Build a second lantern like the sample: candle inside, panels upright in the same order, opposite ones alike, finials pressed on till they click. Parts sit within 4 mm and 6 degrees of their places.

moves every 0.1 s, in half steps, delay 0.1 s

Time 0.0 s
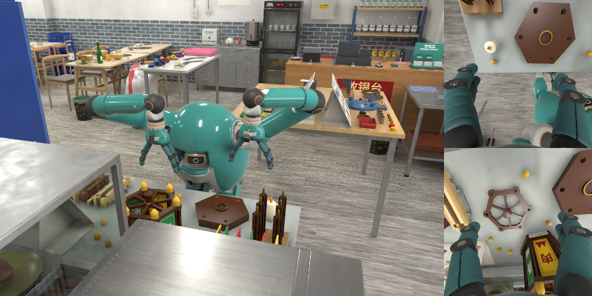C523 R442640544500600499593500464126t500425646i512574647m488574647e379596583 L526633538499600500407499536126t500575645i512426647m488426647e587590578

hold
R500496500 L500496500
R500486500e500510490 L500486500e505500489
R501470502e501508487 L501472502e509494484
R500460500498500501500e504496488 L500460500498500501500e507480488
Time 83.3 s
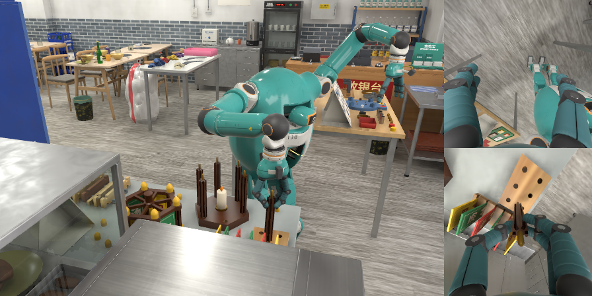C523 R531631471500600500594500533012t500486644i512516646m488515646e484589530 L681594618500600499417499444126t500575645i512426647m488426647e670536692

R441464569503482501500
R439480575503480501500
R438502580502480499500
R441518581503480498500
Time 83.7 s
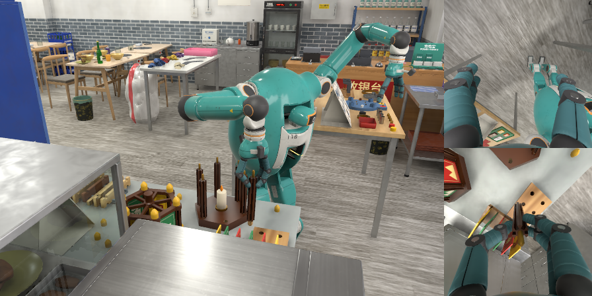C523 R518625487500600500589500546012t500486644i512516646m488515646e467578544 L681594618499600499417499444126t500575645i512426647m488426647e670536692

R444530579504482499500
R449538575502486499500
R455542566502486499500e489418570
R464540553502484499500
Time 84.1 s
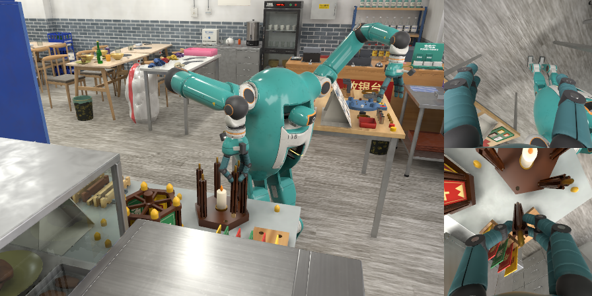C523 R507633504500600501582499557012t500486644i512516646m488515646e460558561 L681594618500600499417499444126t500575645i512426647m488426647e670536692

R476534533502486499500
R488524515502492499500
R498512504
R500504500
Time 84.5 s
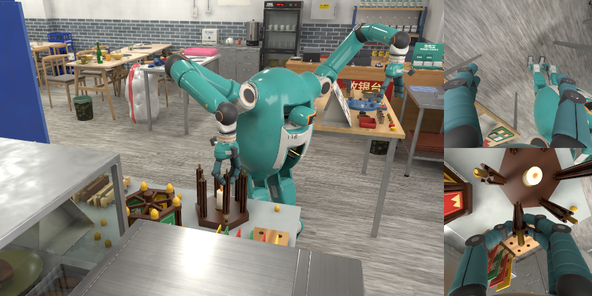C523 R503639510501600502577498564012t500486644i512516646m488515646e460554565 L681594618500600499417499444126t500575645i512426647m488426647e670536692

hold
hold
R500502500
R500506500
R500510500
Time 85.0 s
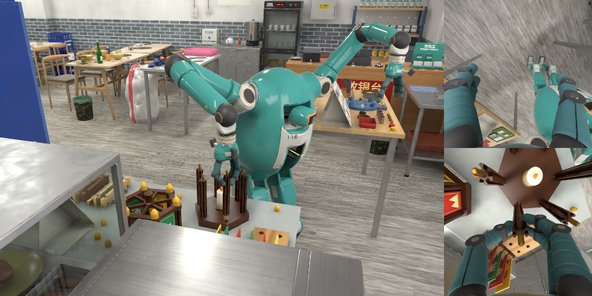C523 R503640510501600502577498564012t500486644i512516646m488515646e460555565 L681594618500600499417499444126t500575645i512426647m488426647e670536692

R500510500t500528484i500474487
R500510500
R500510500
R500510500
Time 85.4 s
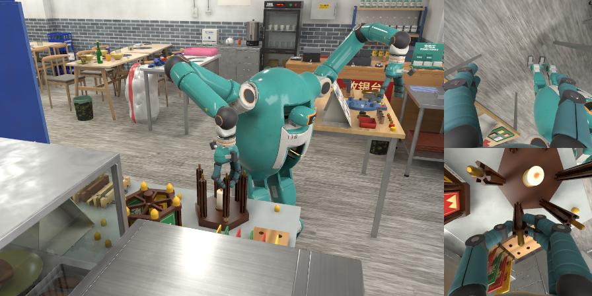C523 R503642510501600502577498564012t500486644i512515646m488515646e460556564 L681594618500600499417499444126t500575645i512426647m488426647e670536692

R500510500
R498510501
R498510501
R500510500
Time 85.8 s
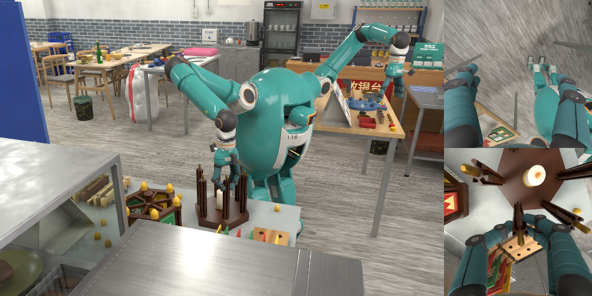C523 R503644511501600502577498564012t500486644i512515646m488515646e460556563 L681594618500600499417499444126t500575645i512426647m488426647e670536692

R502512499
R500512500
R500510500
R500506500
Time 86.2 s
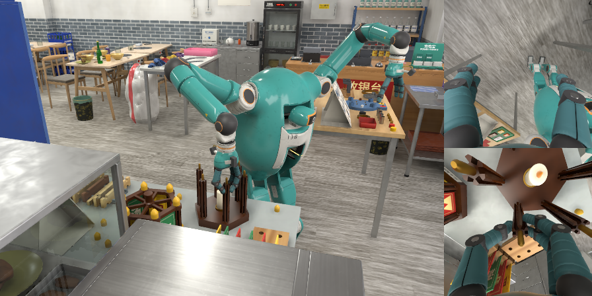C523 R503647510501600502577498564012t500486644i512515646m488515646e460557562 L681594618500600499417499444126t500575645i512426647m488426647e670536692

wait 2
Rt500522489i500480491m500481492
Rt500508497i500493498m500493498
Rt500499500i500501500m500501500
Rt500498500i500502500m500502500
Rt500497500i500503500m500503500
Rt500497500i500504500m500504500
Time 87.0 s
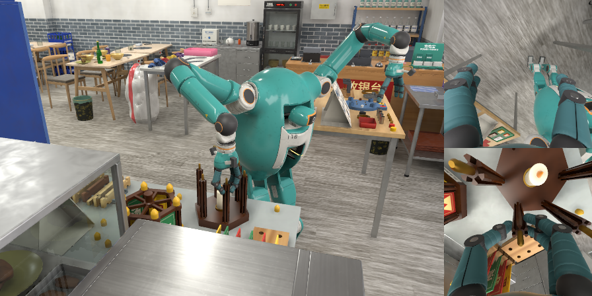C523 R503647510501600502577498564017t500483644i512518646m488517646e460557562 L681594618500600499417499444126t500575645i512426647m488426647e670536692

Rt500492500i500507500m500508500
R500500500t500492501
hold
hold
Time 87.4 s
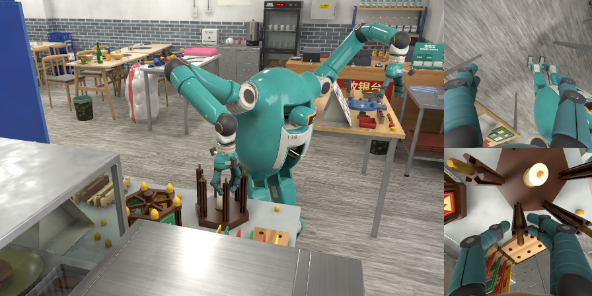C523 R503647510501600502577498564031t500476645i512524646m488524646e460558562 L681594618500600499417499444126t500575645i512426647m488426647e670536692

R500498500
R500484500
R500468500
R500458500
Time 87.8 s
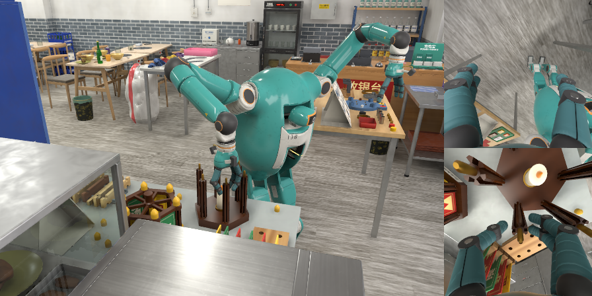C523 R503644510501600502577498564034t500474645i512525646m488525646e460556563 L681594618500600499417499444126t500575645i512426647m488426647e670536692

R500452500
R500440500
R502434499
R500444500
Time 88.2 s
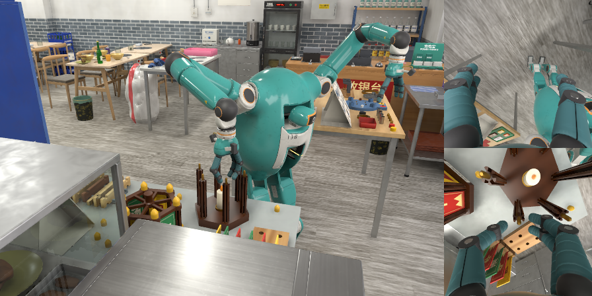C523 R503631510501600502577498564034t500474645i512525646m488525646e460552567 L681594618500600499417499444126t500575645i512426647m488426647e670536692

R500462500
R499482498
R500494500
hold
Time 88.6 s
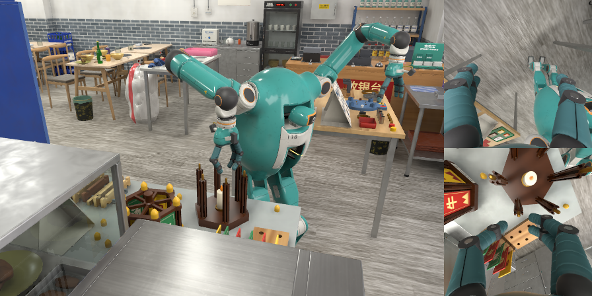C523 R503626510501600502577498564034t500474645i512525646m488525646e460551569 L681594618500600499417499444126t500575645i512426647m488426647e670536692

R500500500
hold
B499498501
B497493504
B495488508
B493483511
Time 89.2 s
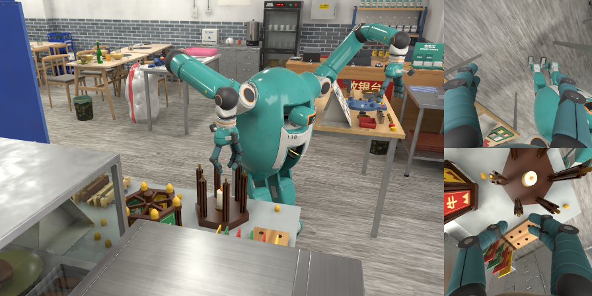C523 R502626510500600502577498564034t500474645i512525646m488525646e458551567 L679594619499600499418499443126t500575645i512426647m488426647e666536693

B491479514
B489475517
B488472519
B487469520
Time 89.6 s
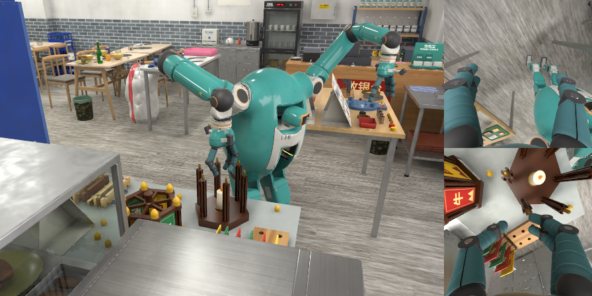C523 R498626505500600502574498568034t500474645i512525646m488525646e451551559 L670594622499600499421499439126t500575645i512426647m488426647e653536695

B486466522
B485464524
B485463524
B485463524
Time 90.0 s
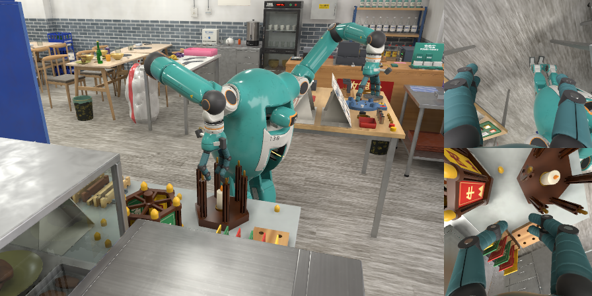C523 R491626497500600502569498573034t500474645i512525646m488525646e441551548 L655594626500600499425499434126t500575645i512426647m488426647e632536698

B485463524
B485464524
B485465523
B486467522
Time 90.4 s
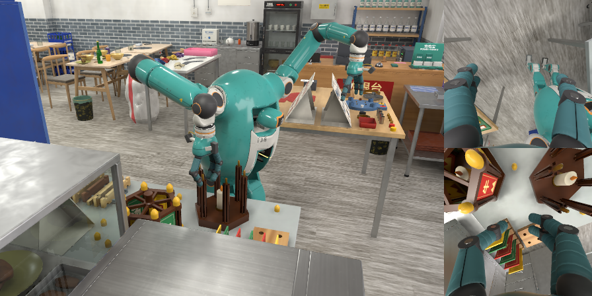C523 R485626488500600503563498577034t500474645i512525646m488525646e431551535 L639594628500600499430499429126t500575645i512426647m488426647e611536699

B488470520
B489474518
B490477515
B492481512
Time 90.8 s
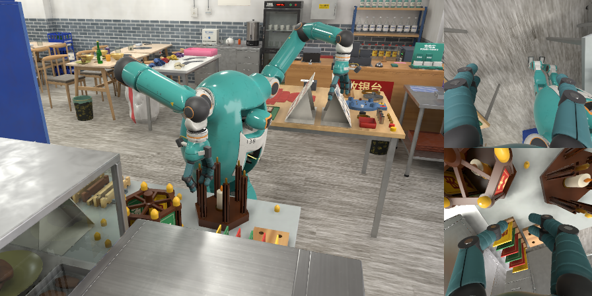C523 R481626481500600503559498581034t500474645i512525646m488525646e425551525 L626594630500600499434499425126t500575645i512426647m488426647e595536699

B494486509
B496490507
B498495504
hold
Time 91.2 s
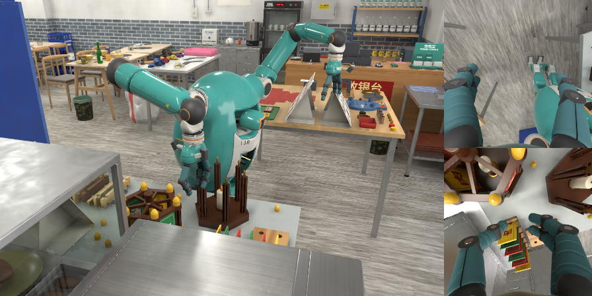C523 R479626477500600503557498582034t500474645i512525646m488525646e422551521 L620594630500600499436499423126t500575645i512426647m488426647e589536698

hold
hold
hold
hold
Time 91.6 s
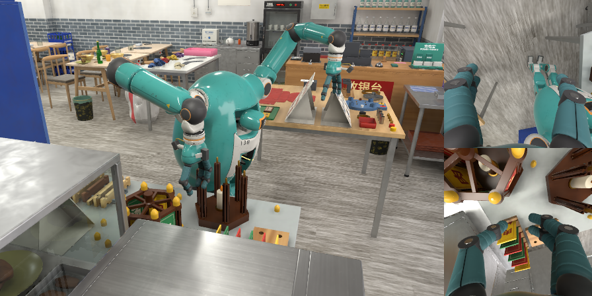C523 R479626478500600502556498583034t500474645i512525646m488525646e422551521 L620594631500600499436499423126t500575645i512426647m488426647e589536698

R503500498500506500500t500504500i500496500m500496500
R511502495500512500500i500490500m500490500
R531506481500520500500t500504500
R551510468500526500500t500504500i500496500m500496500
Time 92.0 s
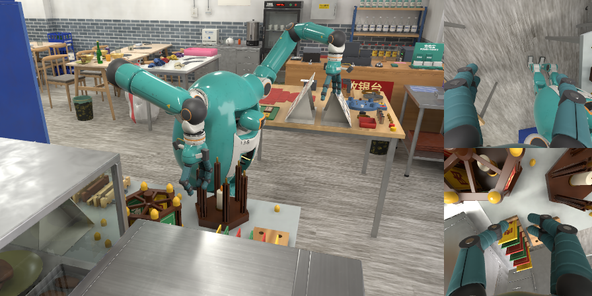C523 R481626477500600502561498579026t500477645i512520646m488520646e423554518 L620594631500600499436499423126t500575645i512426647m488426647e589536698

R556514465498532501500t500504500i500497500m500497500
R554512466498536501500t500504500
R555510467498536501500
R557510466498536501500t500510496i500492497m500492497
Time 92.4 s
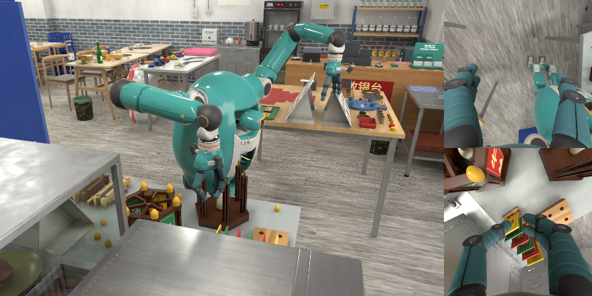C523 R493629469500600502579498561017t500482645i512516646m488516646e430572504 L620594630500600499436499423126t500575645i512426647m488426647e589536698

R562512460498536501500t500502500i500498500m500499500
R567514457498536501500t500508497i500494498m500494498
R571516459498536501500t500496502i500504502m500504502
R573514458498536501500
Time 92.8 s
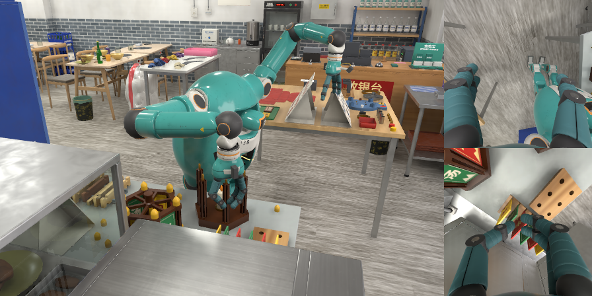C523 R507631460500600502593499537006t500488643i512511645m488511645e445588494 L620594630500600499436499423126t500575645i512426647m488426647e589536698

R570512457497536499500
R565512461497536499500t500498501
R557512464498536501500
R556512465498534501500
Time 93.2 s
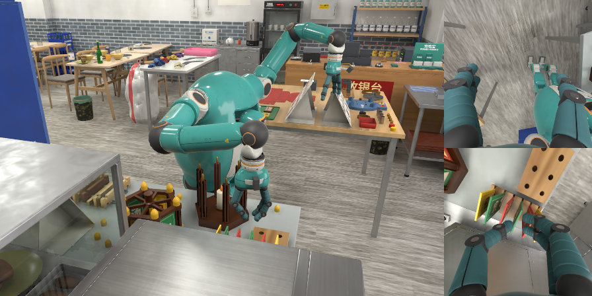C523 R521634451500600502599500511015t500483645i512515647m488515647e463594490 L620594630500600499436499423126t500575645i512426647m488426647e589536698

R559514465497536499500
R560514464497536499500
R549516469497532499500
R534518479496526501500
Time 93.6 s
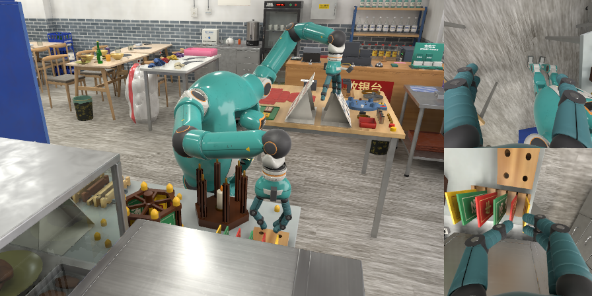C523 R534637443500600501599500484015t500483645i512516647m488515647e480595490 L620594630500600499436499423126t500575645i512426647m488426647e589536698

R517520489497520499500
R506516494500512500500
R501510497
hold
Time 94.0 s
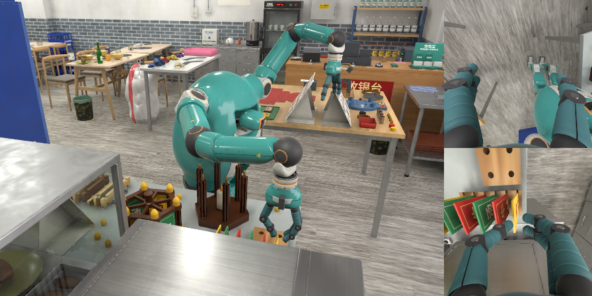C523 R537641441500600501596500471015t500483645i512516647m488515647e484596491 L620594630500600499436499423126t500575645i512426647m488426647e589536698

hold
hold
R494510502
R488518503
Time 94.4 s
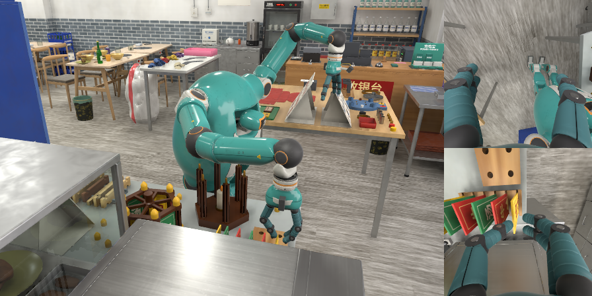C523 R537642441500600500596500471015t500483645i512516647m488515647e483597491 L620594631500600499436499423126t500575645i512426647m488426647e589536698

R491522501500502500500
R500522500
R504522499
R506518498
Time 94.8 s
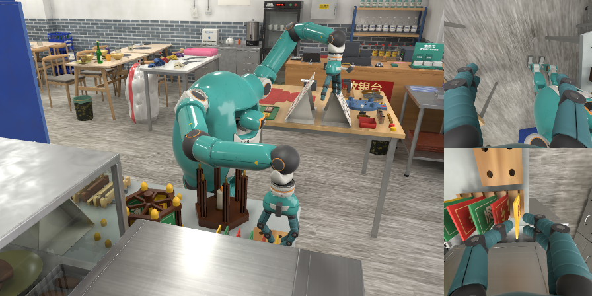C523 R536646441500600500596500471015t500483645i512516647m488515647e481600491 L620594630500600499436499423126t500575645i512426647m488426647e589536698

R506518498e503500501
R503518501
hold
R500502500
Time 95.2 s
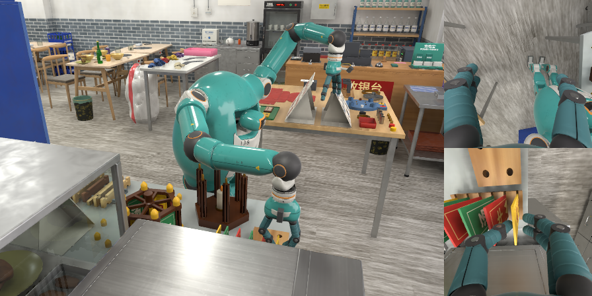C523 R537650441500600500596500471015t500483645i512516647m488515647e482600491 L620594630500600499436499423126t500575645i512426647m488426647e589536698

hold
hold
Rt500504500i500495500m500496500
Rt500505500i500494500m500495500
Rt500505500m500495500
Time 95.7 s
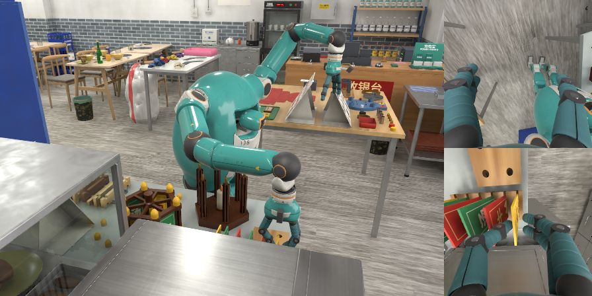C523 R537650441500600500596500471012t500485645i512514647m488514647e482600491 L620594630500600499436499423126t500575645i512426647m488426647e589536698

Rt500505500i500494500m500494500
Rt500505500i500494500m500495500
Rt500505500i500494500m500494500
Rt500506498i500495498m500495498
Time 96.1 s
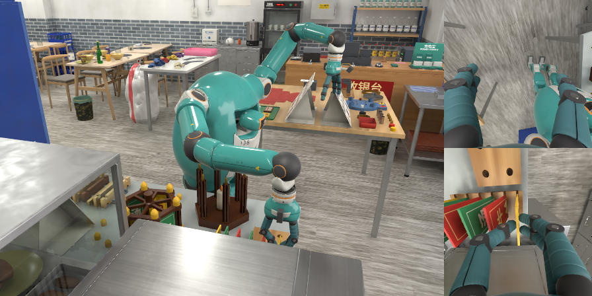C523 R537650441500600500596500471001t500490646i512508648m488509647e482600491 L620594630500600499436499423126t500575645i512426647m488426647e589536698

Rt500518490i500486492m500486493
Rt500529481i500477486m500478487
Rt500531478i500475484m500476485
R500496500t500531479i500474485m500475486
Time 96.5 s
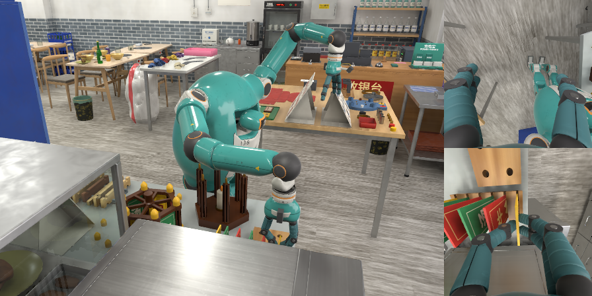C523 R537650441500600500596500471000t500492645i512507646m488507646e482600491 L620594630500600499436499423126t500575645i512426647m488426647e589536698

R500484500m500475486
R500470500
R500458500
R500450507
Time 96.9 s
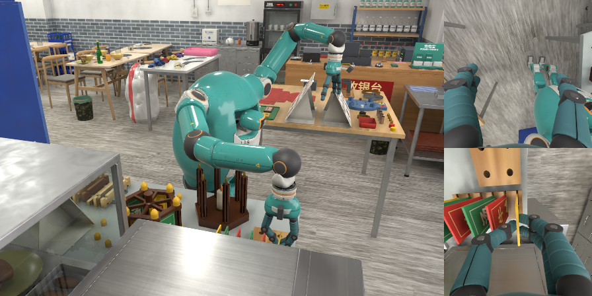C523 R537645441500600500596500471000t500492645i512507646m488507646e482597490 L620594630500600499436499423126t500575645i512426647m488426647e589536698

R503448529
R505452554
R507460575e461486495
R509470588e459480496
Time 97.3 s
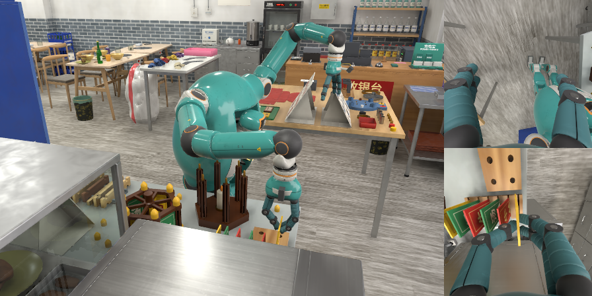C523 R538634449500600500596500471000t500492645i512507646m488507646e476594490 L620594630500600499436499423126t500575645i512426647m488426647e589537698

R512480596e463474499
R512488596e474482501
R509496585e484494501
R509498574
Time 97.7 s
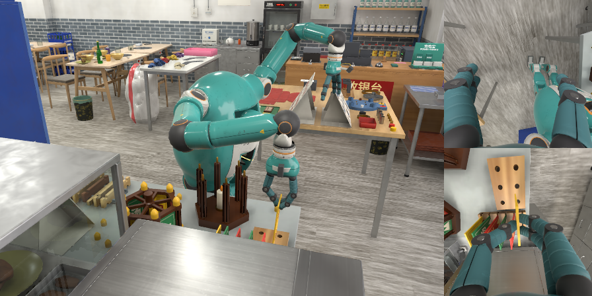C523 R540630469500600499596500471000t500492645i512507646m488507646e470590490 L620594631500600499436499423126t500575645i512426647m488426647e589536698

R505502554
R505500535
R502498518
hold
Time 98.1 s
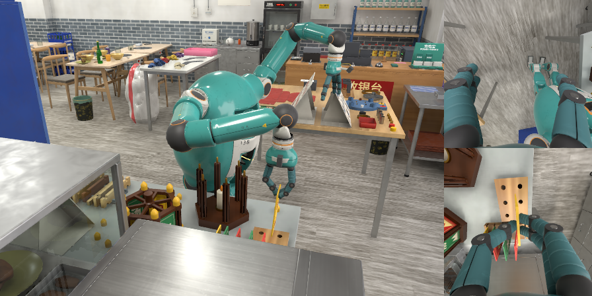C523 R542630480500600500596500471000t500492645i512507646m488507646e470591490 L620594630500600499436499423126t500575645i512426647m488426647e589536698

hold
hold
B496499498
B485495494
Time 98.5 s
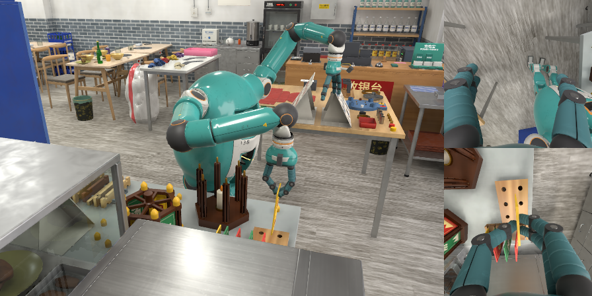C523 R542630480500600500596500470000t500492645i512507646m488507646e469591490 L620594630500600499436499423126t500575645i512426647m488426647e589536698

B470490488
B457486483
B451484481
B454485482
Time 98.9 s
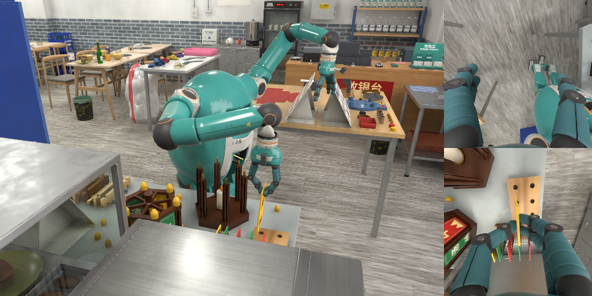C523 R522630484500600500594500467000t500492645i512507646m488507646e447591498 L606594631500600499433499426126t500575645i512426647m488426647e576536701

B463488485
B477493490
B492497497
R508502497
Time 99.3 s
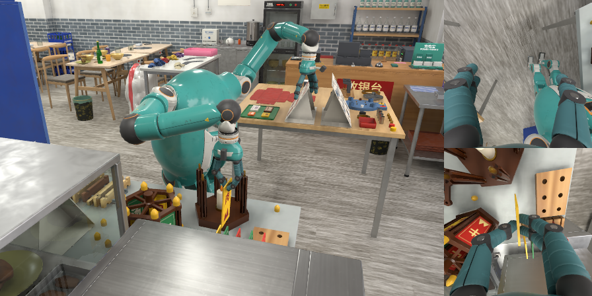C523 R502630490501600500593500463000t500492645i512507646m488507646e432591504 L592594633500600499430500428126t500575645i512426647m488426647e567536703

hold
hold
hold
hold
